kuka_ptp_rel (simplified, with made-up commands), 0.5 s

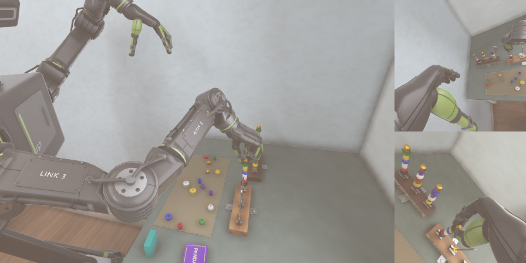R joints 75 17 -61 71 37 -85 53, 658 -109 141, 1 -1 -100, 98 -17 1, 7, tips 17 36 124, 24 55 125, 7 61 125, -11 42 56, -22 41 51. L joints 137 39 -89 101 -81 96 -117, 426 143 438, 0 0 -100, -100 0 0, 96, tips 15 12 123, 21 -106 124, 4 -106 125, -13 -107 122, -28 -104 102. Torso joints 373. Base. Camera 393 -632 544, 19 86 -47, 97 -24 -4

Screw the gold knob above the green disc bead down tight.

R: PTP_REL {A1 0.90, A2 -3.89, A3 -0.45, A4 -3.55, A5 -5.02, A6 -6.65, A7 11.24}
R: GRIP(0.0)
R: SET_thumb({thumb_x -5.1, thumb_y -0.8, thumb_z 0.9})
R: SET_middle({middle_x -0.5, middle_y 1.0, middle_z 0.5})
L: PTP_REL {A1 0.16, A2 0.04, A3 0.09, A4 0.21, A5 0.11, A6 0.10, A7 0.18}
